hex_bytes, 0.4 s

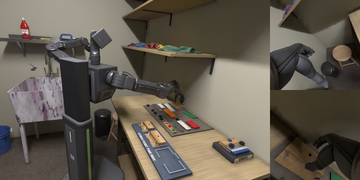R 438 503 1253, 0 100 0, 94 0 33, 55, tips 13 5 105, 20 73 105, 5 74 106, -9 33 55, -18 33 50. L -421 187 1508, 0 100 0, -60 0 -80, 81, tips 13 10 103, 18 -89 104, 3 -90 105, -11 -90 102, -24 -88 86. Base. Camera 559, 2 31 95, 100 -6 0

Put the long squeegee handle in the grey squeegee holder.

7F77FF8B87E87E080150E800800800800800800800800800800800800800800800800800800800800800000800800800800800800800800800800800800800800800800800800
